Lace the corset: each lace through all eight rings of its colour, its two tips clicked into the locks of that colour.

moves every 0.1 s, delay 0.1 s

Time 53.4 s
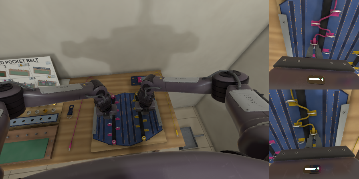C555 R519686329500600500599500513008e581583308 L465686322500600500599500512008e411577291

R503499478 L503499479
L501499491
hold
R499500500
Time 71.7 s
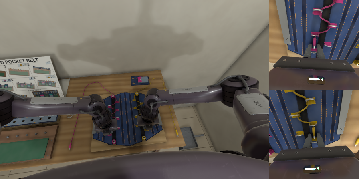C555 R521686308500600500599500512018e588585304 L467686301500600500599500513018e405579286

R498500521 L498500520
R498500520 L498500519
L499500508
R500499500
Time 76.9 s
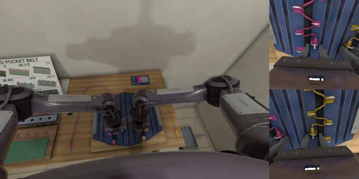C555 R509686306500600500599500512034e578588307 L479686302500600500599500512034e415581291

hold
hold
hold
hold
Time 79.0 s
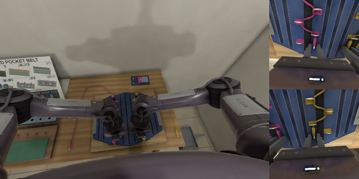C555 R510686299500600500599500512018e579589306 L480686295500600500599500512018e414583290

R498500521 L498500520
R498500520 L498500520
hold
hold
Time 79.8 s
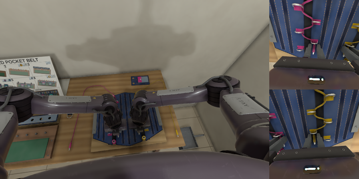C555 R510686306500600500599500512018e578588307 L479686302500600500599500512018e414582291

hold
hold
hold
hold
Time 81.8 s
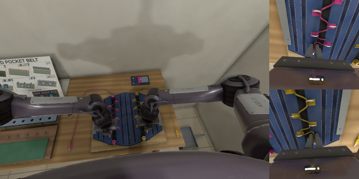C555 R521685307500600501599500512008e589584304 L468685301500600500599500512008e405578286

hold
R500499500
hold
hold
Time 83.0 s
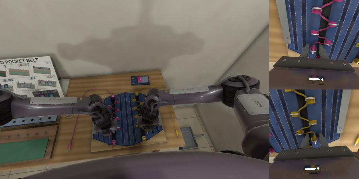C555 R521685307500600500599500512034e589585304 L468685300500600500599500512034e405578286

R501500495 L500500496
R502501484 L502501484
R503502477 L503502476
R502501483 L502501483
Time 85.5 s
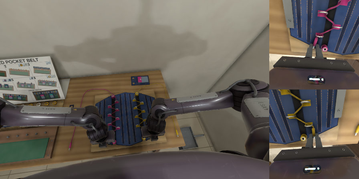C555 R528685295500600500599500513008e596585300 L464685287500600500599500512012e399579282

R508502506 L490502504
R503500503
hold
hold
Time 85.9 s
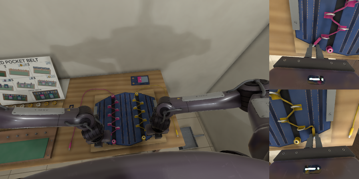C555 R532686297500600500599500512008e599583299 L460686287501600499599499511012e395577279

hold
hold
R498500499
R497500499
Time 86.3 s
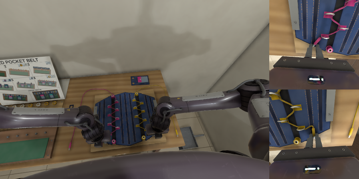C555 R532686298500600500599500512008e599583299 L460686287501600499599499510012e395577279

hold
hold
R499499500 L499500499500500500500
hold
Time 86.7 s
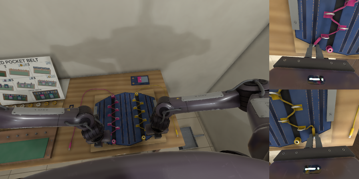C555 R532686297500600500599500512008e598583300 L460686287501600499599499510012e395577279

hold
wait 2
R499499499500500500514 L496500502501498501511
hold
hold
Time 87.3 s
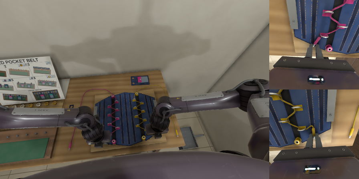C555 R532686298500600500599500512008e598583300 L461686286502600498600498509011e395577279

hold
hold
hold
R501499499497500500500 L500498500497499501500
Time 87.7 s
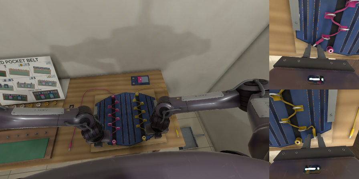C555 R532686297500600500599500512022e599583299 L460686287502600499599498511022e396577279

R500497501490500499500 L498497503490499501500
R499496503484500498500 L498497505485499499500
R500498503482500497500 L500497504483499498500
R500498502483500497500 L500498502483500498500
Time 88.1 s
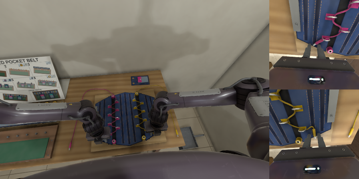C555 R531685298502598483599500512022e594583302 L459685289502598483599500512022e399577283

R499498501483500498500 L501498501483500498500
R500498501483500498500e476500512 L501498501483500498500
R500498501483500498500e472496514 L501499501483500498500
R500499502483500498500e466496514 L501500501483500498500e528503518
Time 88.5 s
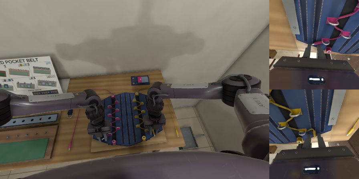C555 R531684299505590458599500512022e585583307 L460684289505590457599500512022e407579288

R500501503483500498500e460499513 L501501501483500498500e534501520
R500501502487500498500 L501502502488500499500
L501502502495500499500
R500499498499500500500
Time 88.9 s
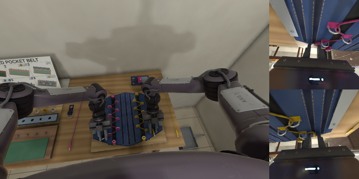C555 R531685301507579439599500512022e573583310 L460684290507578438599500512022e417580293

hold
hold
hold
R501500500
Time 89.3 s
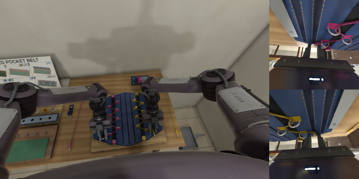C555 R531685301507579439599500512022e573583310 L460684290508578438599500512022e418580294

R502500500
hold
hold
hold
L500495502502501500504e501490505
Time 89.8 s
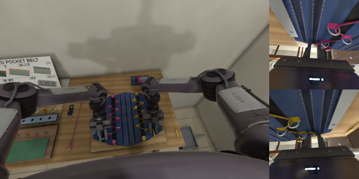C555 R532685301507579439599500512022e573583310 L460684290507578438599500512022e418580294

L500487502502505500500e503482509
R501499499 L500485500501518501500e520483514
L501489498501533500500e542482521
L501493499501542500500e554482521
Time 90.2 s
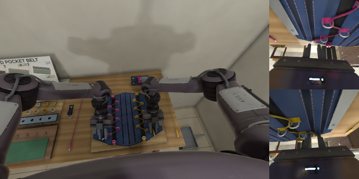C555 R532685300507579439599500512022e574583310 L461679290495579438600500492026e421574296

L501496501501545500500e555487515
L500500501500545501500e553493508
L499504501500541501500
L499508501500530500500
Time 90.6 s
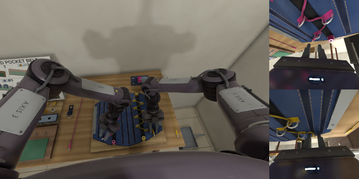C555 R532685300507579439599500512022e573583310 L460679291458579455573500432026e442568303

L499512500500517500500
L499513500500507500500
L499510499
L499505499
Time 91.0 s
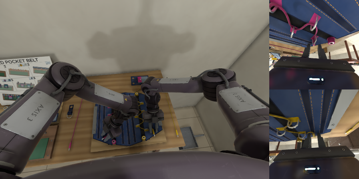C555 R532685300507579439599500512022e573583310 L460684292449578465556500417026e453570303

L500501499
hold
hold
L500500499501500500474
L499500499
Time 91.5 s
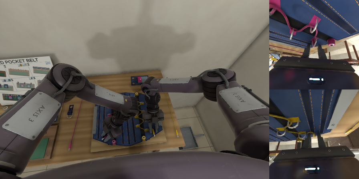C555 R532685300507579439599500512022e573583310 L460684292449579465556500417026e453571302

hold
hold
hold
hold
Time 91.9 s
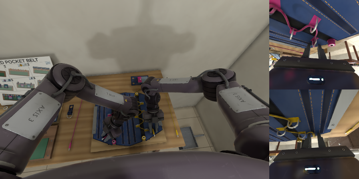C555 R532685300507579439599500512022e573583310 L460685292449579466556500417010e453571302

hold
hold
hold
L496499496
L493499493
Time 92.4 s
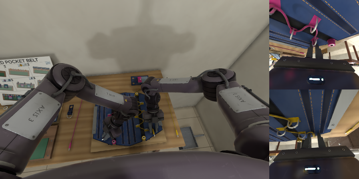C555 R532685300507579439599500512022e573583310 L460685292449579466556500417008e453571302

L492499493
L493500494
L496500496
hold
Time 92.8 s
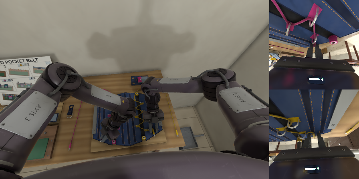C555 R532685300507579439599500512022e573583310 L457685289449579466556500417008e450571303

hold
hold
hold
L499499499500500500514
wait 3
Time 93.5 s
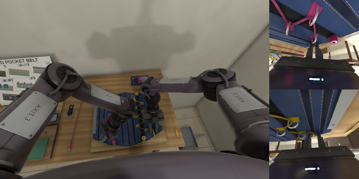C555 R532685300507579439599500512022e573583310 L457684289449579466556500417008e450571303

hold
hold
L503500500
L509500503
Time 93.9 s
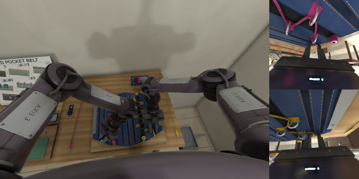C555 R532685300507579439599500512022e573583310 L457684289449579466556500417022e450571303

L510500503
L505499501
hold
hold
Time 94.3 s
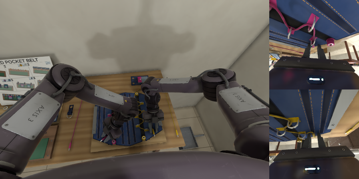C555 R532685300507579439599500512022e573583310 L460684291449579466556500417022e452572302

L499500499
L500500500
L501500501
L501499501
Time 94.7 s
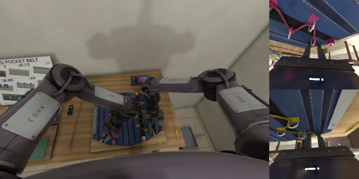C555 R532685300507579439599500512022e573583310 L461685291449579466556500417022e453572302

hold
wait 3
R500499499500500500478 L499500499500500500478
hold
hold
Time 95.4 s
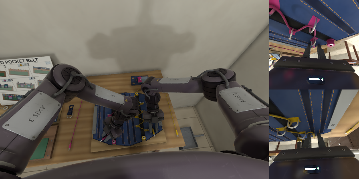C555 R532685300507579439599500512022e573583310 L461685291449579466556500417022e453572302

hold
hold
hold
Re496497502 L500499499500500499500
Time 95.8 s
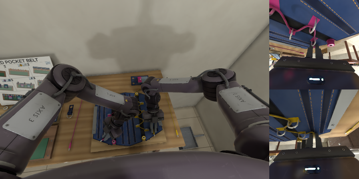C555 R532685300507579439599500512008e573583310 L461685291449579466556500417008e453572302

R499496499504498502500e505489503 L499495499503500495500
R499492499509495505500e517482503 L498491499507500492500
R498489498512494508500e526482500 L498489499509499489500
R498488496513493509500 L499488498510499486500
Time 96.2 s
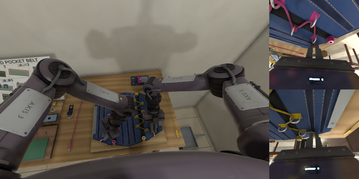C555 R532682300505586449598506518008e581577310 L461682291458586473556501417008e443565303

R497489497513492510500 L500489497511499485500e451485495
R497491497513492510500 L502491497511498486500e450493490
R496492497514493510500e526495489 L503492498510498486500e452499486
R495493497514493509500e525497488 L504492498510499486500e453502482
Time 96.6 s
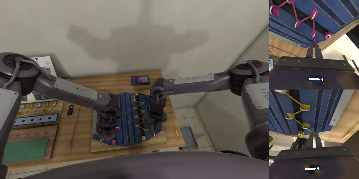C555 R531679300497594465594514530008e590573308 L461678291476596485558502419008e427561302

R495493496514492509500 L505492497511499486500e454504478
R494493497514492510500 L505493497511499486500e457506474
R493494496514493510500 L506494497511499486500e460505472
R494495495514493509500 L507495497511499486500e461507468
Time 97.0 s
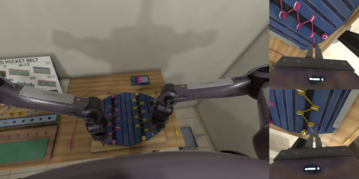C555 R528676298485598487587520546008e603571301 L464675290499600503560503420008e403563289

R494495495514492509500 L508496496511499486500e461510463
R493495496514492510500 L507496496511498485500e462511455
R494496495514492510500 L507496496511498485500e466510452
R494497495513492510500 L507497496511499486500e470510451
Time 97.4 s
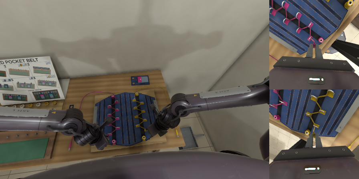C555 R525674297473596503578520559008e609570296 L467673289518597517563502422008e390567276

R495498495513493510500 L507499496511499486500e476510452
R495498495514493510500 L507499496511499485500e482509455
R495498495514492510500 L507499496511499485500e488509461
R494499495514492510500e513508477 L508500496511499486500e493510470
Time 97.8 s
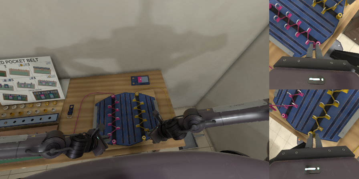C555 R523673296459589518568517571008e618571287 L470672288537587533565502424008e379571256

R494499496515492510500e512512475 L508501497512499486500e497512477
R495500496515492510500e508511480 L509501497512499486500e500513482
R494500496515492510500e504511486 L508501496510499487500e502513487
R494500495514493510500e502512487 L506501496508499490500e503511493
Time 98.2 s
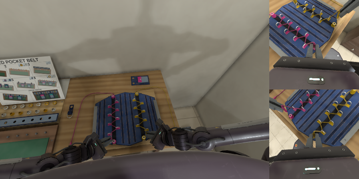C555 R520673294443577530557510582008e622575278 L473673288552571547566501425008e377576245

R495501496512494508500e500512490 L505501497506500493500
R496501497510495507500 L504501498504500495500
R496501497507496505500 L502501499502500497500
R498501498505497503500
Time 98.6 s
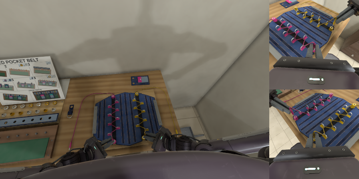C555 R518674293432564536549502587008e623580274 L474674287558562553567500426008e378580243

R499500498
R500500498501499501500
hold
R500499499500500500500
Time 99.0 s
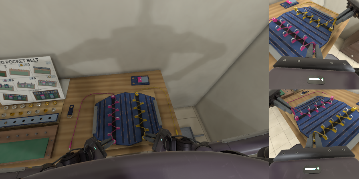C555 R518674292430561537547500588008e622581273 L474674287559562553567500426008e379580243

hold
hold
R499502499 L500502500
R499504500 L499504500
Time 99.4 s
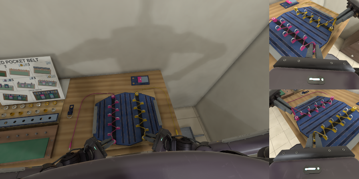C555 R518674292430561537547500588008e622581273 L474674287559562553567500425008e379580243

R499506500 L499506500
R500507499 L499507499
R501508498 L499507499
R502508498499500499500 L499507498499500501500
